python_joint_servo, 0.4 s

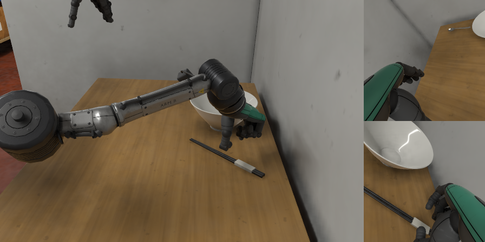R joints 75 47 -29 46 63 -66 -23, 687 -514 56, 0 -1 -100, 100 9 0, 21, tips 17 22 107, 17 71 108, 7 44 70, -10 39 61, -22 40 55. L joints 114 13 -72 83 61 -97 64, 593 -38 278, 0 0 -100, -100 0 0, 96, tips 15 12 123, 21 -106 124, 4 -106 125, -13 -107 122, -28 -104 102. Torso joints 142. Camera 169 -911 462, 58 66 -47, 75 -66 1
right.servo_j([1.305, 0.828, -0.511, 0.809, 1.095, -1.147, -0.405])
right.gripper.move(0.021)
right.move_thumb(0.017, 0.022, 0.107)
right.move_index(0.017, 0.071, 0.108)
right.move_middle(0.007, 0.044, 0.070)
right.move_ring(-0.010, 0.039, 0.061)
right.move_little(-0.022, 0.040, 0.055)
left.servo_j([1.994, 0.228, -1.250, 1.453, 1.072, -1.695, 1.116])
left.gripper.move(0.096)
left.move_thumb(0.015, 0.012, 0.123)
left.move_index(0.021, -0.106, 0.124)
left.move_middle(0.004, -0.106, 0.125)
left.move_ring(-0.013, -0.107, 0.122)
left.move_little(-0.028, -0.104, 0.102)
torso.move(0.142)

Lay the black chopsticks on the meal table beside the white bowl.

right.servo_j([1.401, 0.905, -0.544, 0.840, 1.141, -1.256, -0.406])
right.gripper.move(0.037)
right.move_thumb(0.014, 0.011, 0.112)
right.move_index(0.015, 0.082, 0.113)
right.move_middle(0.007, 0.044, 0.074)
right.move_ring(-0.010, 0.039, 0.064)
right.move_little(-0.022, 0.040, 0.057)
